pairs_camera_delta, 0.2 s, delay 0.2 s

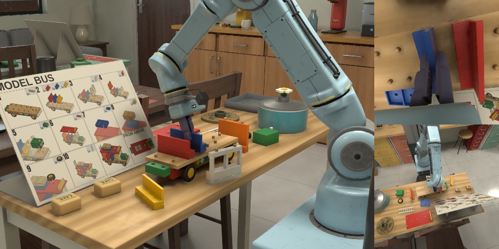R 5 29 1267, 27 96 6, -60 22 -77, 6. Camera 485, 0 -96 -28

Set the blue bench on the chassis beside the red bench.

position x=+0 y=+9 z=+2 grip=-6
